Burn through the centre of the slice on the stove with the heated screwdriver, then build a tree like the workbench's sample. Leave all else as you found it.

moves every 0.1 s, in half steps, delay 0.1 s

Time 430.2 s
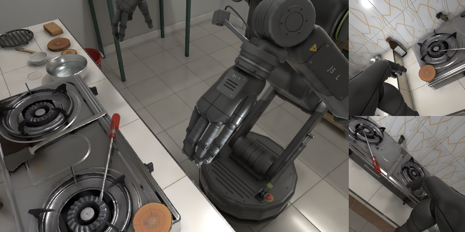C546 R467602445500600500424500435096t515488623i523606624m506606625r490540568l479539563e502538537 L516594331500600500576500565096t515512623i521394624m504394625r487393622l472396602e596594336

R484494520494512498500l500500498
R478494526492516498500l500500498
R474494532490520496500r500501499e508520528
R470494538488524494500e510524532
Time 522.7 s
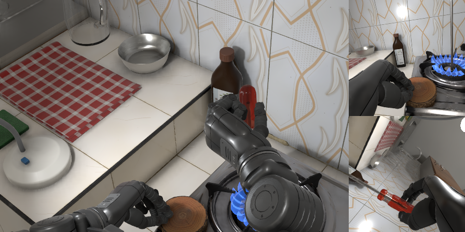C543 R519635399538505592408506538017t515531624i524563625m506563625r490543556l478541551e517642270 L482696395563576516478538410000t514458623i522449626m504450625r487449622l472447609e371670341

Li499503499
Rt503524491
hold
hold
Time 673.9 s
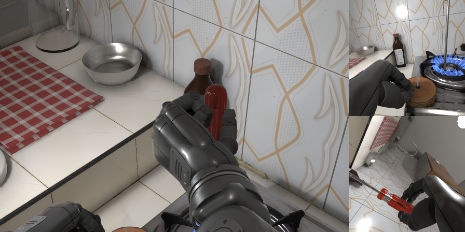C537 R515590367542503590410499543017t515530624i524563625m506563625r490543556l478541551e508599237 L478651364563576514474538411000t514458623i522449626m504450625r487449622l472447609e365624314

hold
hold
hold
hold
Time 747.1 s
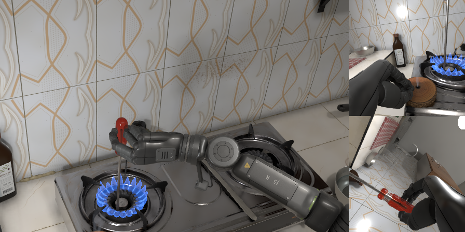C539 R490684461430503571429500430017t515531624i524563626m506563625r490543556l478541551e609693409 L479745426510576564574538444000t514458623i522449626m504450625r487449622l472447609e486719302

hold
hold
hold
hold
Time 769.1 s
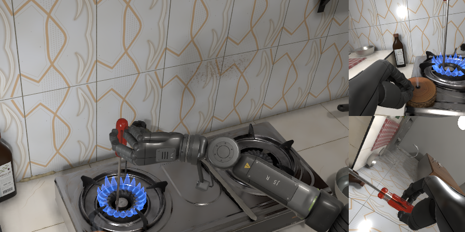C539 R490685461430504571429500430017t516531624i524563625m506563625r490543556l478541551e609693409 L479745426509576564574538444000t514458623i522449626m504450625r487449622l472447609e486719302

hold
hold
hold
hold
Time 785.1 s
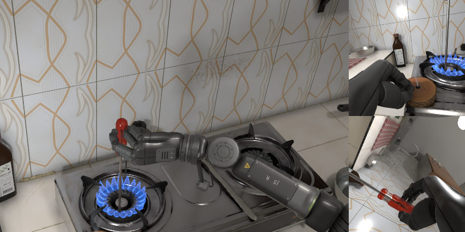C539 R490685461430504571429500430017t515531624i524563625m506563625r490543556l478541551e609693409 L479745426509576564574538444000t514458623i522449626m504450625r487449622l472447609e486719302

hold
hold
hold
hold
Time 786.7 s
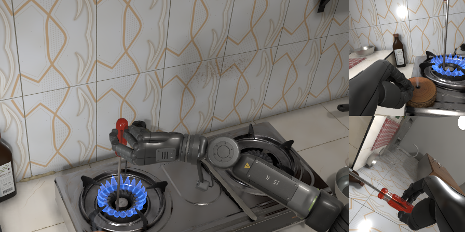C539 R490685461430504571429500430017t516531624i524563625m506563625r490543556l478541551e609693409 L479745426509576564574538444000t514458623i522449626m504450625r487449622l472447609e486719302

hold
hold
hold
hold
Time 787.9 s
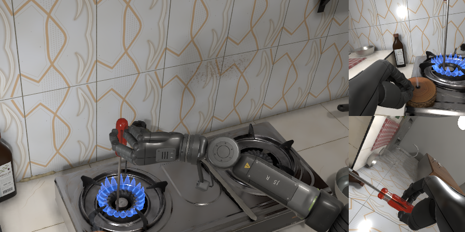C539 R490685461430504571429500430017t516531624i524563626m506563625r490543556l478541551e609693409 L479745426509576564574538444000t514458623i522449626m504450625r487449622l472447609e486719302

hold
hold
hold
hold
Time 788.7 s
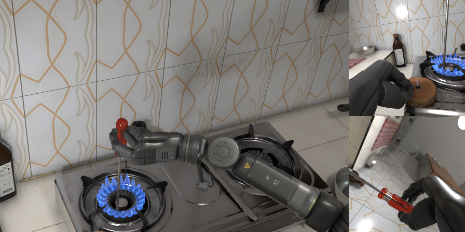C539 R490685461430504571429500430017t516531624i524563626m505563625r490543556l478541551e609693409 L479745426509576564574538444000t514458623i522449626m504450625r487449622l472447609e486719302

hold
hold
hold
hold
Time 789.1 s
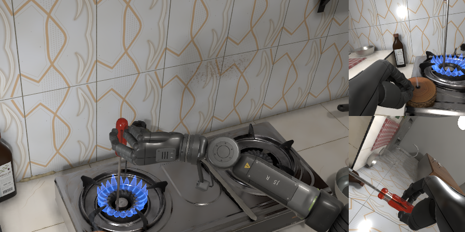C539 R490685461430504571429500430017t516531624i524563626m505563625r490543556l478541551e609693409 L479745426509576564574538444000t514458623i522449626m504450625r487449622l472447609e486719302

hold
hold
Rt500524491
hold
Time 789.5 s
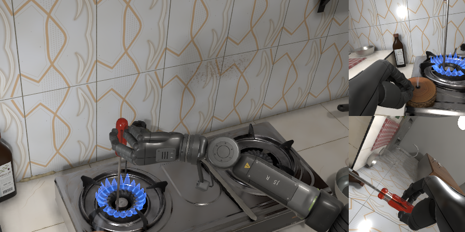C539 R490685461430504571429500430017t516531624i524563626m505563625r490543556l478541551e609693409 L479745426509576564574538444000t514458623i522449626m504450625r487449622l472447609e486719302

hold
hold
hold
hold
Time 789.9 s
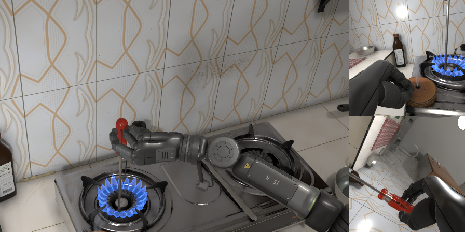C539 R490685461430504571429500430017t515531624i524563625m505563625r490543556l478541551e609693409 L479745426509576564574538444000t514458623i522449626m504450625r487449622l472447609e486719302

hold
hold
hold
hold
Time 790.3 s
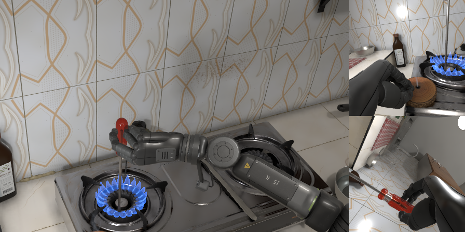C539 R490685461430504571429500430017t515531624i524563625m505563625r490543556l478541551e609693409 L479745426509576564574538444000t514458623i522449626m504450625r487449622l472447609e486719302

hold
hold
hold
hold
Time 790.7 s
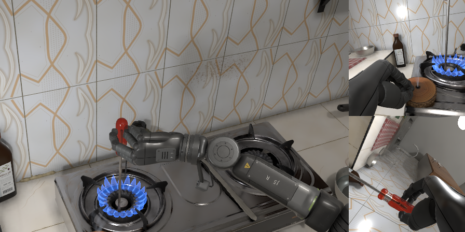C539 R490685461430504571429500430017t515531624i524563625m505563625r490543556l478541551e609693409 L479745426509576564574538444000t514458623i522449626m504450625r487449622l472447609e486719302

hold
hold
hold
hold
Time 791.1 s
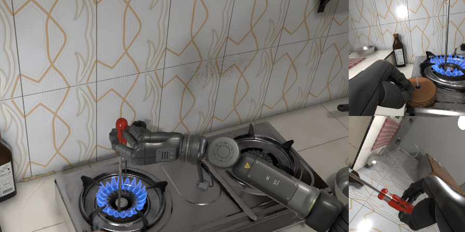C539 R490685461430504571429500430017t515531624i524563625m505563625r490543556l478541551e609693409 L479745426509576564574538444000t514458623i522449626m504450625r487449622l472447609e486719302

hold
hold
hold
hold
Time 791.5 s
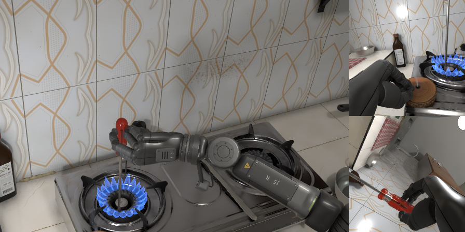C539 R490685461430504571429500430017t515531624i524563625m505563625r490543556l478541551e609693409 L479745426509576564574538444000t514458623i522449626m504450625r487449622l472447609e486719302

hold
hold
hold
hold
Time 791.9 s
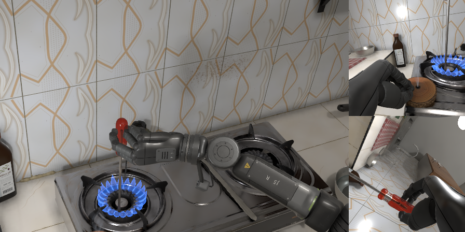C539 R490685461430504571429500430017t515531624i524563625m505563625r490543556l478541551e609693409 L479745426509576564574538444000t514458623i522449626m504450625r487449622l472447609e486719302

hold
hold
hold
hold
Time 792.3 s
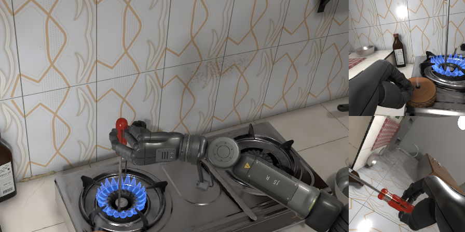C539 R490685461430504571429500430017t515531624i524563625m505563625r490543556l478541551e609693409 L479745426509576564574538444000t514458623i522449626m504450625r487449622l472447609e486719302

hold
hold
hold
hold
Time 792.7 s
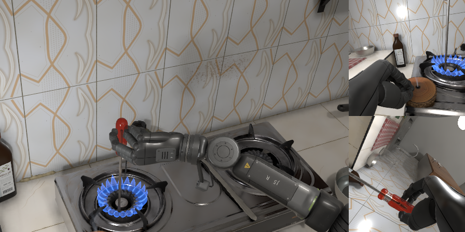C539 R490685461430504571429500430017t515531624i524563625m505563625r490543556l478541551e609693409 L479745426509576564574538444000t514458623i522449626m504450625r487449622l472447609e486719302

hold
hold
hold
hold
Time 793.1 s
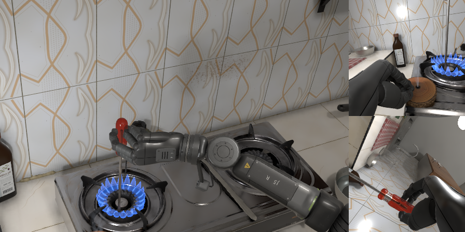C539 R490685461430504571429500430017t515531624i524563625m505563625r490543556l478541551e609693409 L479745426509576564574538444000t514458623i522449626m504450625r487449622l472447609e486719302

hold
hold
hold
Ri498487495
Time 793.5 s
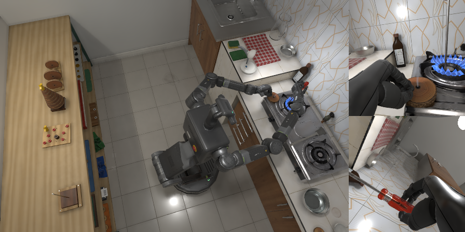C565 R725825465583504555444500583017t515531624i524563625m505563625r490543556l478541551e652833358 L693885482561576479431538438000t514458623i522449626m504450625r487449622l472447609e570859499

hold
hold
hold
hold
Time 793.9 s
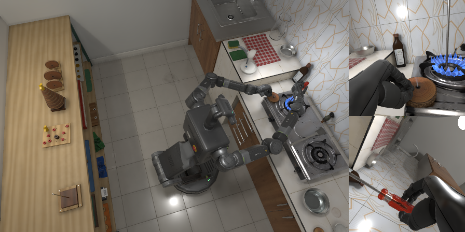C565 R725825465583504555444500583017t514531624i523563625m505563625r490543556l478541551e652833358 L693885482561576479431538438000t514458623i522449626m504450625r487449622l472447609e570859499

hold
hold
hold
hold
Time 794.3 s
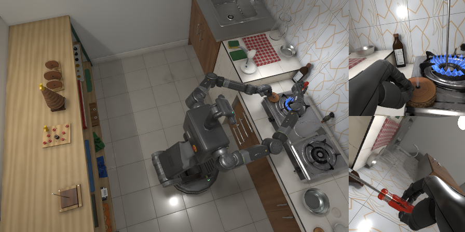C565 R725825465583504555444500583017t514531624i523563625m505563625r490543556l478541551e652833358 L693885482561576479431538438000t514458623i522449626m504450625r487449622l472447609e570859499

hold
hold
hold
hold
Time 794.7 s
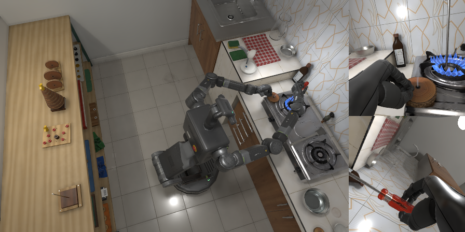C565 R725825465583504555444500583017t514531624i523563625m505563625r490543556l478541551e652833358 L693885482561576479431538438000t514458623i522449626m504450625r487449622l472447609e570859499

hold
hold
hold
hold
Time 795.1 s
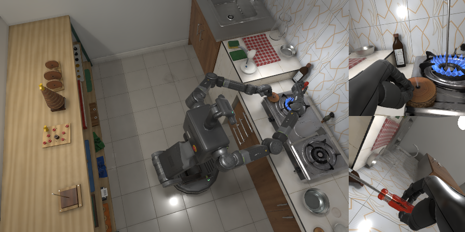C565 R725825465583504555444500583017t514531624i523563625m505563625r490543556l478541551e652833358 L693885482561576479431538438000t514458623i522449626m504450625r487449622l472447609e570859499

hold
hold
hold
hold
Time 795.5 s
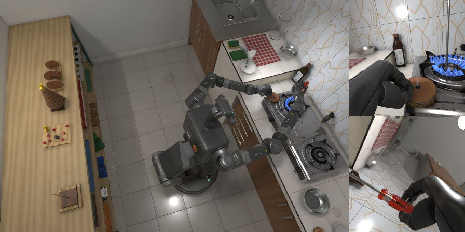C565 R725825465583504555444500583017t514531624i523563625m505563625r490543556l478541551e652833358 L693885482561576479431538438000t514458623i522449626m504450625r487449622l472447609e570859499

hold
hold
hold
hold
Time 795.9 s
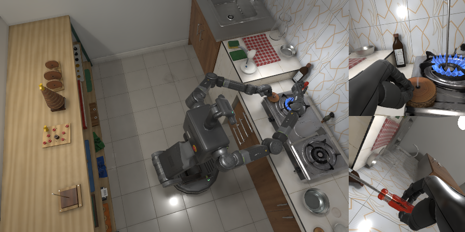C565 R725825465583504555444500583017t514531624i523563625m505563625r490543556l478541551e652833358 L693885482561576479431538438000t514458623i522449626m504450625r487449622l472447609e570859499

hold
hold
hold
hold
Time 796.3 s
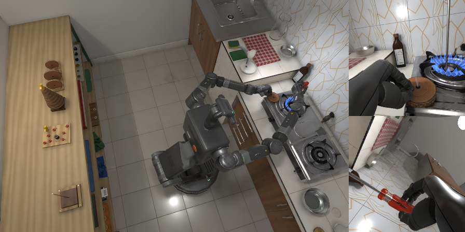C565 R725825465583504555444500583017t514531624i523563625m505563625r490543556l478541551e652833358 L693885482561576479431538438000t514458623i522449626m504450625r487449622l472447609e570859499

hold
hold
hold
hold
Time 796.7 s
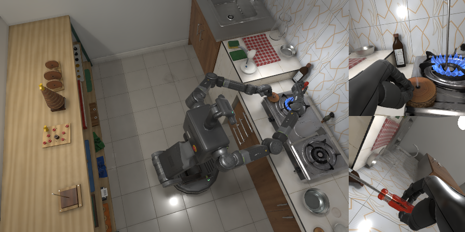C565 R725825465583504555444500583017t514531624i523563625m505563625r490543556l478541551e652833358 L693885482561576479431538438000t514458623i522449626m504450625r487449622l472447609e570859499

hold
hold
hold
hold
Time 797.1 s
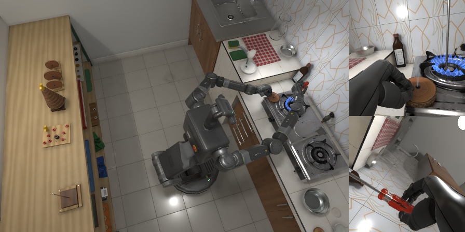C565 R725825465583504555444500583017t514531624i523563625m505563625r490543556l478541551e652833358 L693885482561576479431538438000t514458623i522449626m504450625r487449622l472447609e570859499

hold
hold
hold
hold
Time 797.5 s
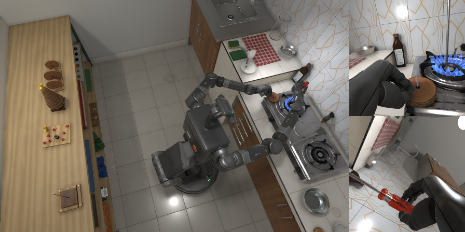C565 R725825465583504555444500583017t514531624i523563625m505563625r490543556l478541551e652833358 L693885482561576479431538438000t514458623i522449626m504450625r487449622l472447609e570859499

hold
hold
hold
hold
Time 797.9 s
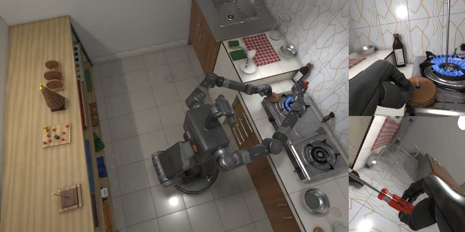C565 R725825465583504555444500583017t514531624i523563625m505563625r490543556l478541551e652833358 L693885482561576479431538438000t514458623i522449626m504450625r487449622l472447609e570859499

hold
hold
hold
hold
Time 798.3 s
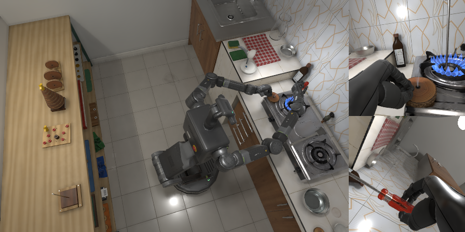C565 R725825465583504555444500583017t514531624i523563625m505563625r490543556l478541551e652833358 L693885482561576479431538438000t514458623i522449626m504450625r487449622l472447609e570859499

hold
hold
hold
hold
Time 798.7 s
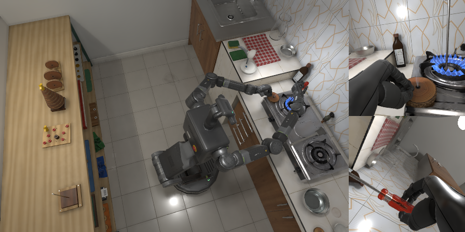C565 R725825465583504555444500583017t514531624i523563625m505563625r490543556l478541551e652833358 L693885482561576479431538438000t514458623i522449626m504450625r487449622l472447609e570859499

hold
hold
hold
hold
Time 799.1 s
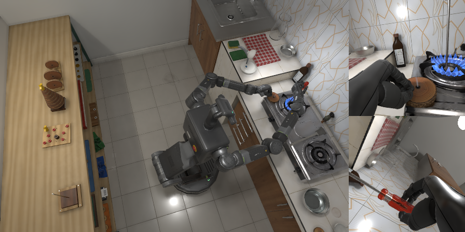C565 R725825465583504555444500583017t514531624i523563625m505563625r490543556l478541551e652833358 L693885482561576479431538438000t514458623i522449626m504450625r487449622l472447609e570859499

hold
hold
Rt502524491
hold
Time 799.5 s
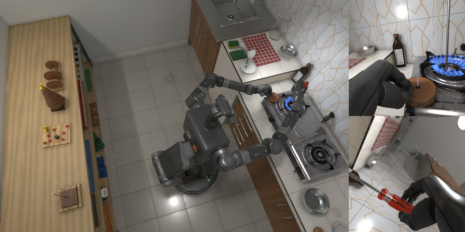C565 R725825465583504555444500583017t515531624i523563625m505563625r490543556l478541551e652833358 L693885482561576479431538438000t514458623i522449626m504450625r487449622l472447609e570859499

hold
hold
hold
hold
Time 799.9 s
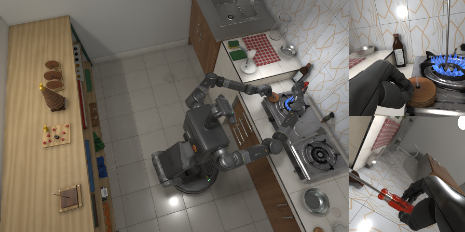C565 R725825465583504555444500583017t515531624i523563625m505563625r490543556l478541551e652833358 L693885482561576479431538438000t514458623i522449626m504450625r487449622l472447609e570859499

hold
hold
hold
hold
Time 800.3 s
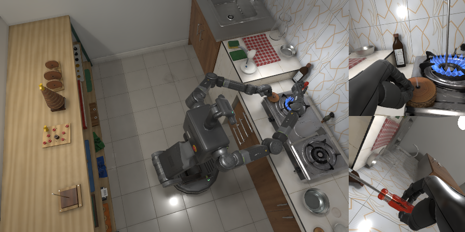C565 R725825465583504555444500583017t515531624i523563625m505563625r490543556l478541551e652833358 L693885482561576479431538438000t514458623i522449626m504450625r487449622l472447609e570859499

hold
hold
hold
hold
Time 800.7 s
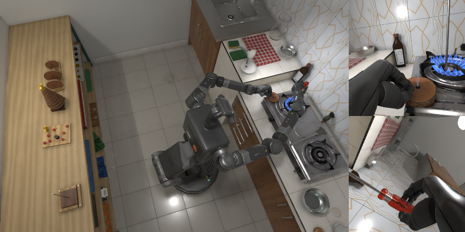C565 R725825465583504555444500583017t515531624i523563625m505563625r490543556l478541551e652833358 L693885482561576479431538438000t514458623i522449626m504450625r487449622l472447609e570859499

hold
hold
hold
hold
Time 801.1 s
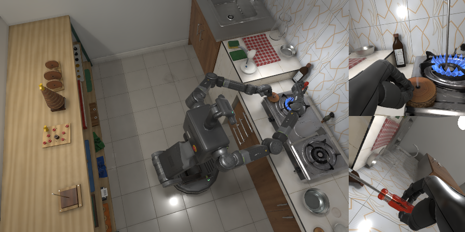C565 R725825465583504555444500583017t515531624i523563625m505563625r490543556l478541551e652833358 L693885482561576479431538438000t514458623i522449626m504450625r487449622l472447609e570859499

hold
hold
hold
hold
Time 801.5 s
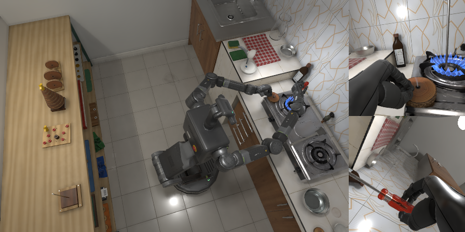C565 R725825465583504555444500583017t515531624i523563625m505563625r490543556l478541551e652833358 L693885482561576479431538438000t514458623i522449626m504450625r487449622l472447609e570859499

hold
hold
hold
hold
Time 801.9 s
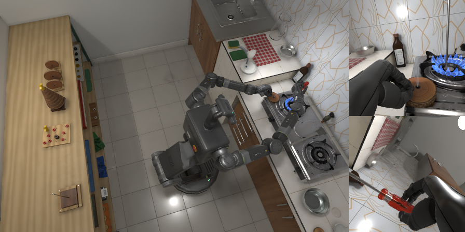C565 R725825465583504555444500583017t515531624i523563625m505563625r490543556l478541551e652833358 L693885482561576479431538438000t514458623i522449626m504450625r487449622l472447609e570859499

hold
hold
hold
hold
